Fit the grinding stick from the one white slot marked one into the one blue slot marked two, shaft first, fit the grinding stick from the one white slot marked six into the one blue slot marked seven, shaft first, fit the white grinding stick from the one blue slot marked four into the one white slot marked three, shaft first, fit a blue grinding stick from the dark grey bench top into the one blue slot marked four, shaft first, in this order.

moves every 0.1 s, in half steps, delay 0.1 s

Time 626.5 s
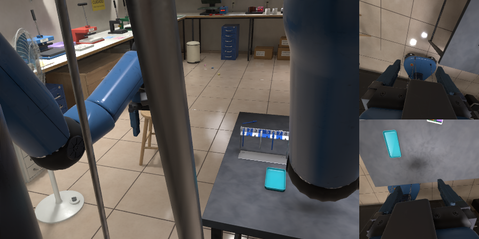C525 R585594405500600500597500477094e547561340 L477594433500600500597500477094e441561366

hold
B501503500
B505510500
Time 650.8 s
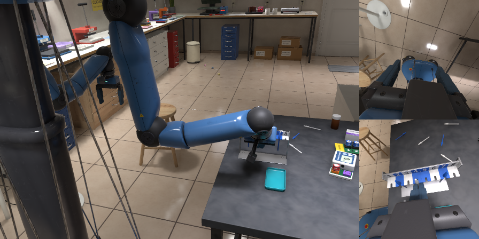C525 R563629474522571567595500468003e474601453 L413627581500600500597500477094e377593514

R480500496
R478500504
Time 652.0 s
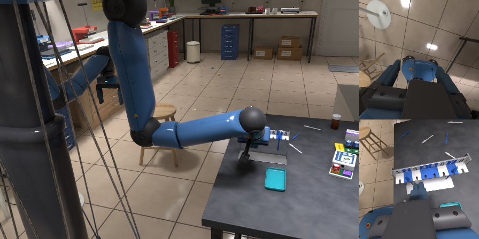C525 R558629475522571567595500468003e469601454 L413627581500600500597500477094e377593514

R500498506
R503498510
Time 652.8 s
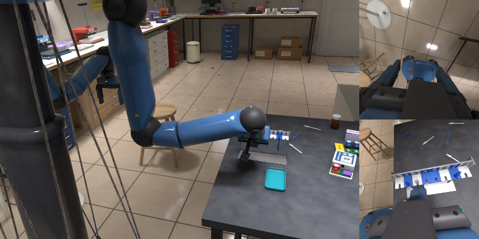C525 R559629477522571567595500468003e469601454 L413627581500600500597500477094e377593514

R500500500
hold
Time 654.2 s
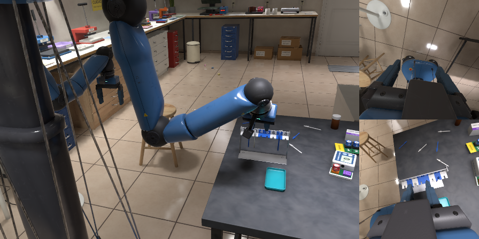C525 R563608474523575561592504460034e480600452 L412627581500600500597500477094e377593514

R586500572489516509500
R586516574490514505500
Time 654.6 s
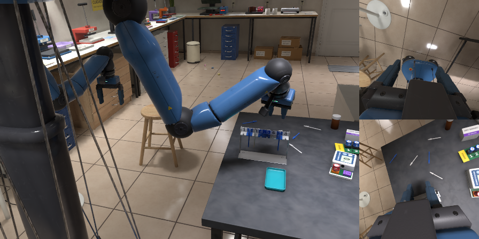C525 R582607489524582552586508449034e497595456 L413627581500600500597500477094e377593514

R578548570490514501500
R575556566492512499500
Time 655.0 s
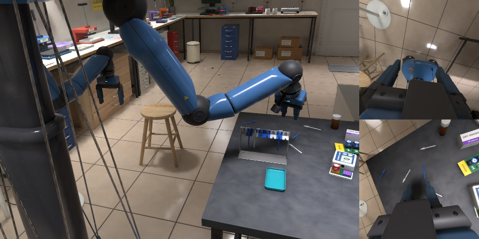C525 R600618505526586544580506440034e509588464 L413627581500600500597500477094e377593514

R552568546494508494500
R532560528496508494500
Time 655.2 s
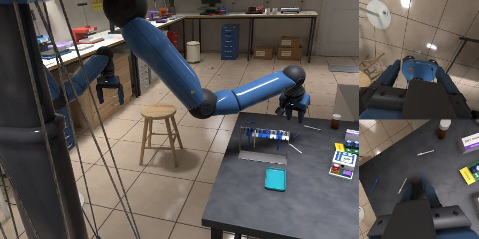C525 R608625512529587541578504437034e514585468 L413627581500600500597500477094e377593514

R517544513498506496500
R506526502
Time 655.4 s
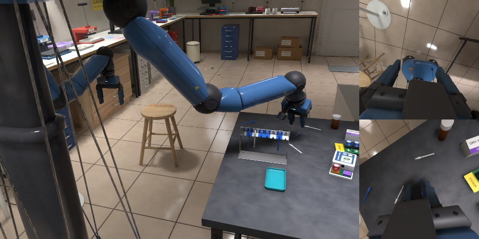C525 R612632516531587538576502435034e517582471 L413627581500600500597500477094e377593514

R500512498
hold
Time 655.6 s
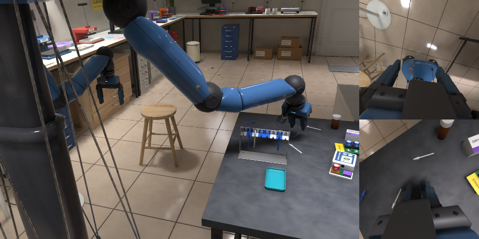C525 R613635516532587537575501434034e517582471 L413627581500600500597500477094e377593514

hold
hold
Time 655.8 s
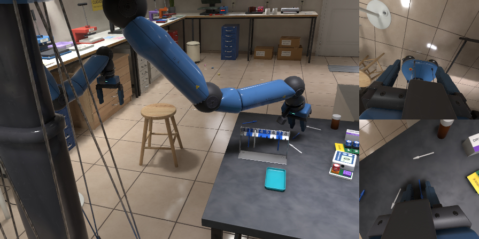C525 R612635516532587537575500434034e517582471 L413627581500600500597500477094e377593514

R502512502500500500491
R502522504500500500486
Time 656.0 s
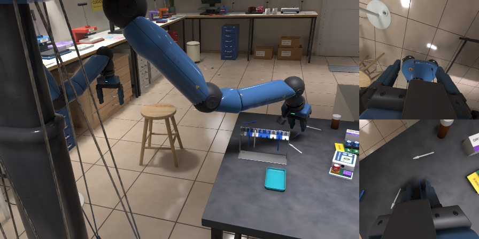C525 R613636516533587537575500434034e517582471 L413627581500600500597500477094e377593514

R502526502
R502528502
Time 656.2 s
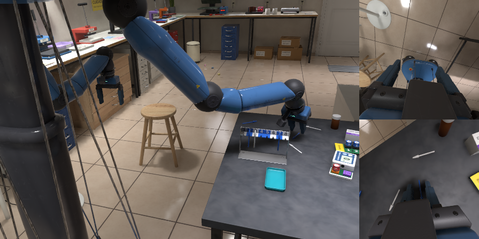C525 R613639516532587537575501434025e517581471 L413627581500600500597500477094e377593514

R502520500
R500510500
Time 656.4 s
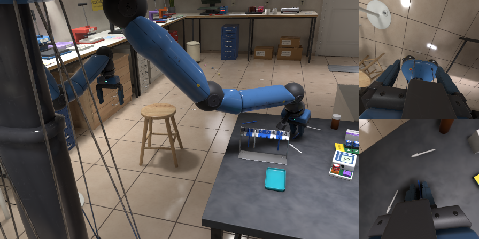C525 R613642517532587537575501434020e518581472 L413627581500600500597500477094e377593514

hold
hold
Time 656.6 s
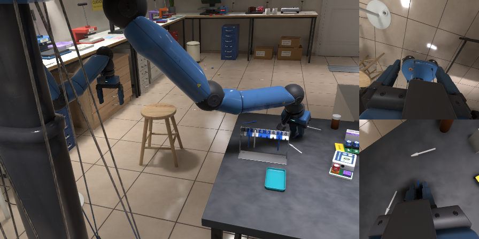C525 R613642516533587538575500434020e518581472 L413627581500600500597500477094e377593514

R500502500500500500480
hold
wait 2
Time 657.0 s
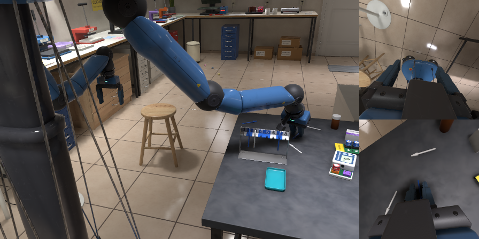C525 R613642516533587538575500434020e518581472 L413627581500600500597500477094e377593514

hold
hold
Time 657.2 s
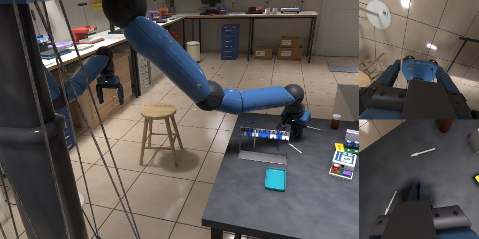C525 R613642516533587537575500434003e518581472 L413627581500600500597500477094e377593514

hold
hold
R498486498
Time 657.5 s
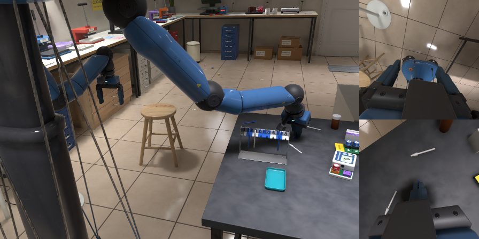C525 R613642516533587537575500434003e518581472 L413627581500600500597500477094e377593514

R494470494502502502500
R485450485509516509500
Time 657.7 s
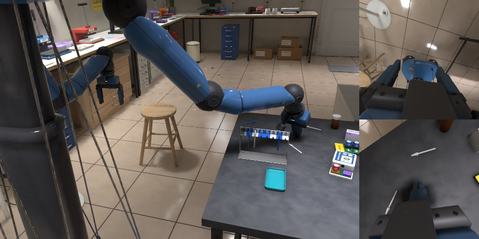C525 R613641516532587537575500434003e518581472 L413627581500600500597500477094e377593514

R472438472515530519500
R459428457524544526500
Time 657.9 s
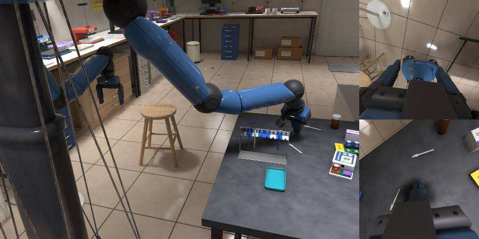C525 R611636515532587538571505430003e516583470 L413627581500600500597500477094e377593514

R448424448531554534500
R443430442533560540500
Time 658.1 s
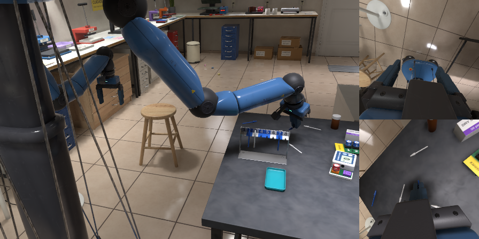C525 R607628510530586541558517420003e512586467 L413627581500600500597500477094e377593514

R443438440533562542500
R441446440533562542500
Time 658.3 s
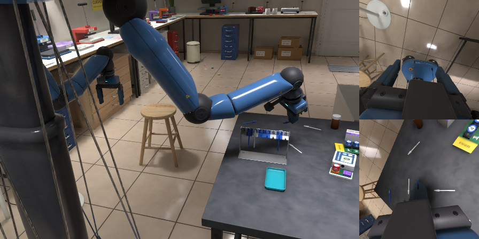C525 R601620504528585545535535413003e508589463 L413627581500600500597500477094e377593514

R441452442533560544500
R443458442536560545500
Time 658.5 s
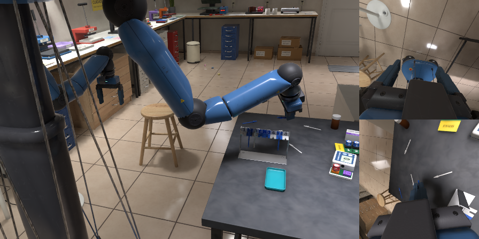C525 R594614497526583549507549413003e504592460 L413627581500600500597500477094e377593514

R443462442536560545500
R443470442536558545500
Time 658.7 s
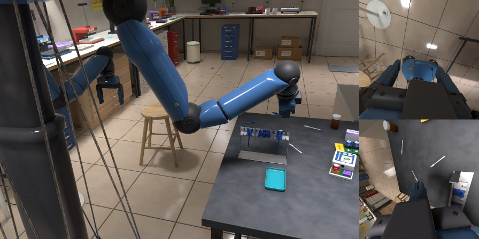C525 R588609491524580554479559422003e500593456 L413627581500600500597500477094e377593514

R444478444536556547500
R446486446536556549500
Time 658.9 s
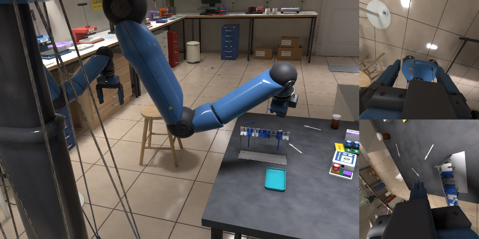C525 R581606485524577559452563438003e496595453 L413627581500600500597500477094e377593514

R448496448538556549500
R450508452538554551500
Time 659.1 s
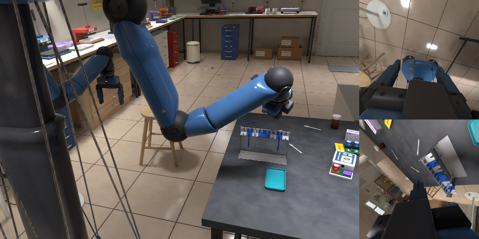C525 R575604479523573565430559459003e491597451 L413627581500600500597500477094e377593514

R453520457538550551500
R457544465538548551500
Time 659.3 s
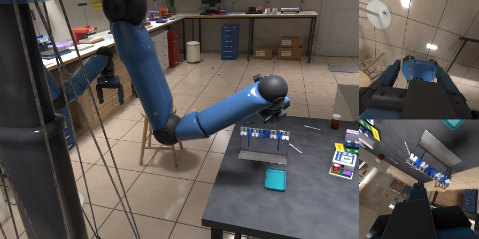C525 R570605473524567570413548484003e485599450 L413627581500600500597500477094e377593514

R464566475536546551500
R477582490529536544500
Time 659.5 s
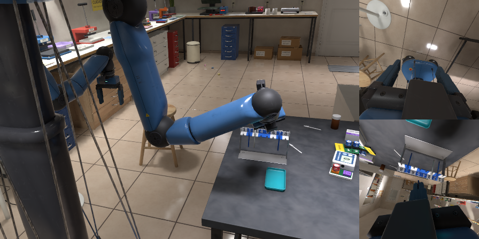C525 R565609469525561575405530507003e479600450 L413627581500600500597500477094e377593514

R490586505523526532500
R499566516513516519500
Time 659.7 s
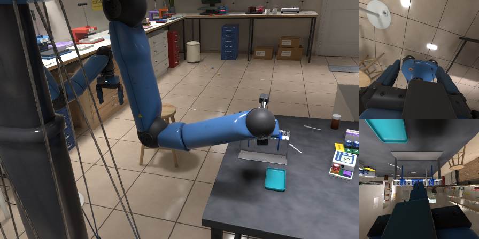C525 R562618468526556579404511524003e474601451 L413627581500600500597500477094e377593514

R506542522505508510500
R505520518
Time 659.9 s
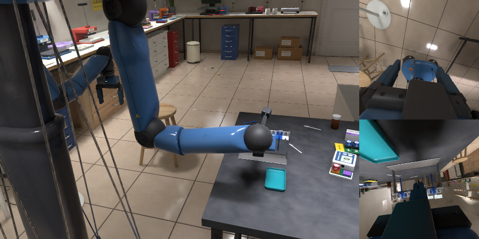C525 R562626470527553580405501531003e472601452 L413627581500600500597500477094e377593514

R503506510
hold
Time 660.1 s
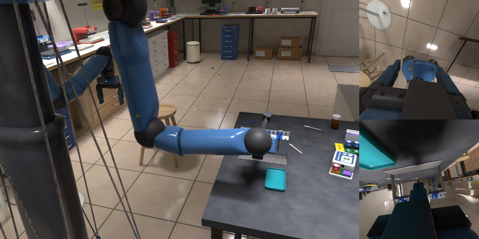C525 R562629472527553580405499532003e472601452 L413627581500600500597500477094e377593514

R500498502
hold
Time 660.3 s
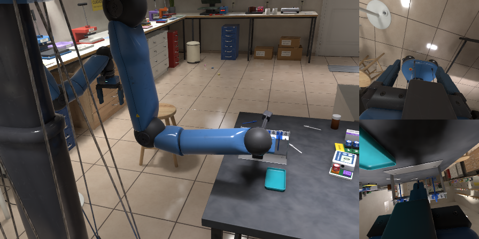C525 R563629472527553580405500532003e472601452 L413627581500600500597500477094e377593514

hold
hold
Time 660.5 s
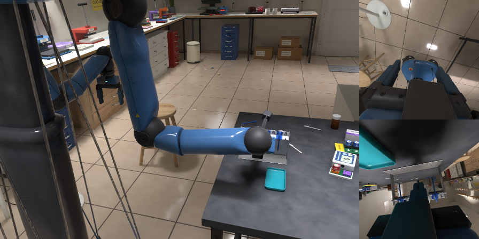C525 R563629472527553580405500532003e472601452 L413627581500600500597500477094e377593514

R503498508502500500500
R505498514
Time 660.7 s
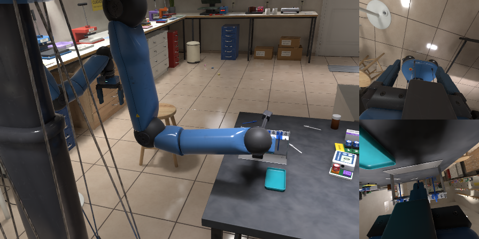C525 R563629473527553580405500532003e472601452 L413627581500600500597500477094e377593514

R505498514
R505500512
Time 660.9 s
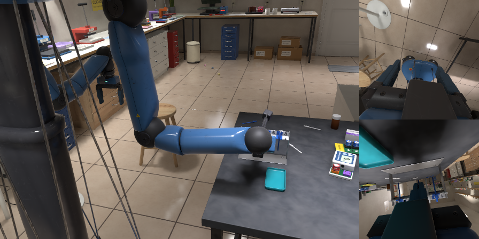C525 R563629474527553581405499532003e472601452 L413627581500600500597500477094e377593514

R502504506
R500506502502500500510
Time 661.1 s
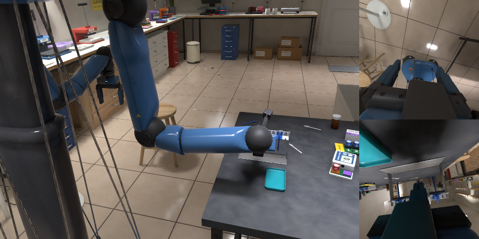C525 R564629476527553581405499532003e472601452 L413627581500600500597500477094e377593514

hold
hold
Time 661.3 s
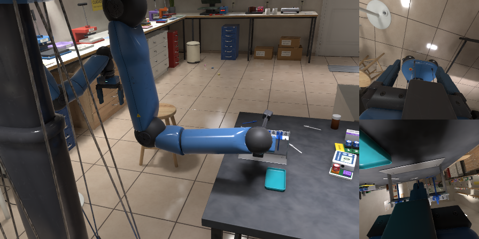C525 R564629476527552581405499532003e472601452 L413627581500600500597500477094e377593514

hold
hold
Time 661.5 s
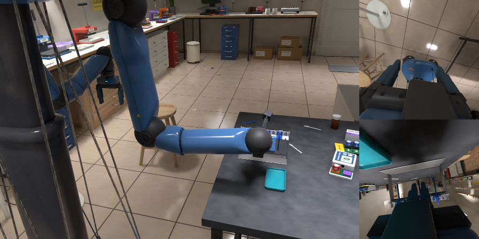C525 R564629476527552581405499532013e472601452 L413627581500600500597500477094e377593514

hold
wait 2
R495496488
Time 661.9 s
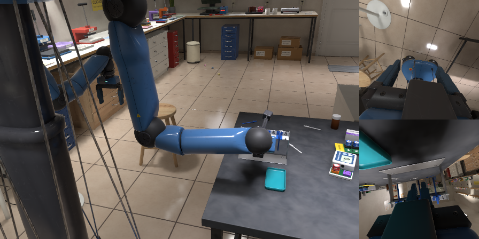C525 R564629476527552581405499532013e472601452 L413627581500600500597500477094e377593514

R492488475500500500540
R487470461500500500540
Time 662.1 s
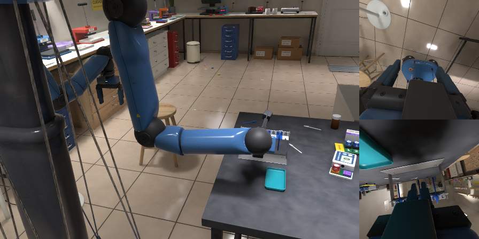C525 R563629474527552581405499532013e472601452 L413627581500600500597500477094e377593514

R485452455500500500540
R487434457500500500540
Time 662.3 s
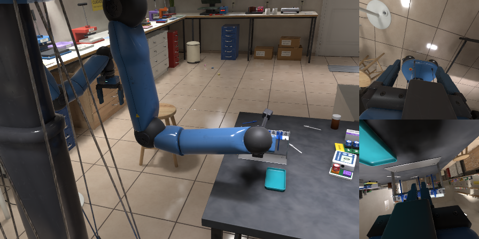C525 R562625469527552581405499532020e472601452 L413627581500600500597500477094e377593514

R489426465500500500540
R492440477500500500540
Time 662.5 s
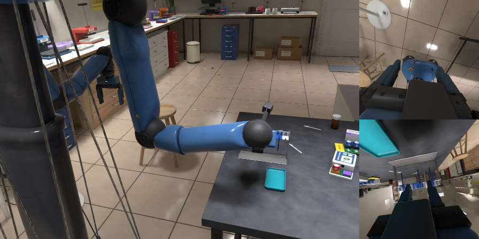C525 R560617464527552581405500532048e473601451 L413627581500600500597500477094e377593514

R495462486500500500540
R498482494500500500530
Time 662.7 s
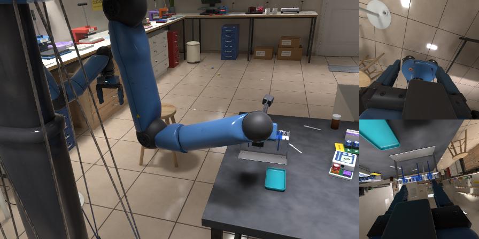C525 R559611462528552581405500532071e474601450 L413627581500600500597500477094e377593514

hold
hold
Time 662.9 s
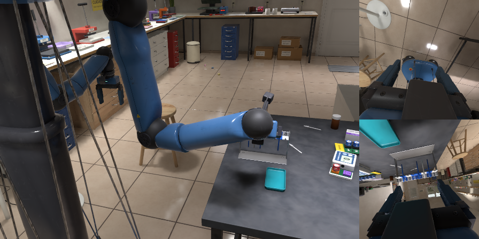C525 R559610462528552581405500532094e474601449 L413627581500600500597500477094e377593514

hold
hold
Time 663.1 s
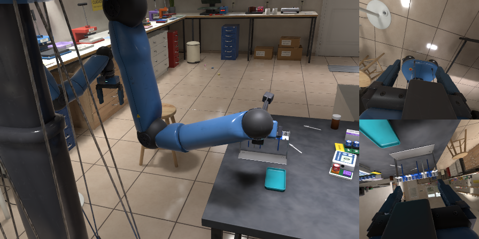C525 R559610462527552581405500532094e474601449 L413627581500600500597500477094e377593514

hold
hold
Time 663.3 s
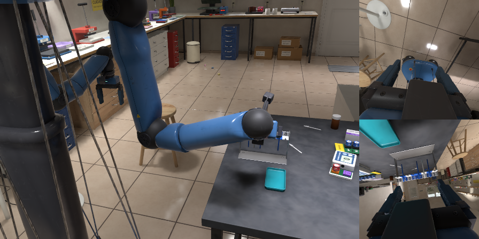C525 R559610462527552581405500532094e474601449 L413627581500600500597500477094e377593514

hold
hold
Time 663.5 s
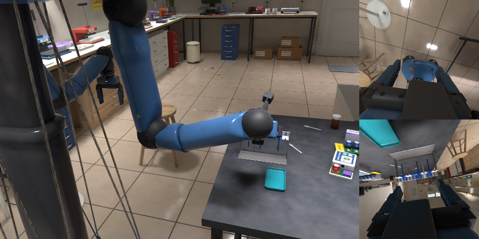C525 R559610462527552581405500532094e474601449 L413627581500600500597500477094e377593514

hold
hold
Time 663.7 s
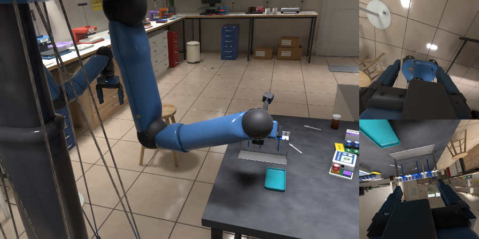C525 R559610462527552581405500532094e474601449 L413627581500600500597500477094e377593514

done
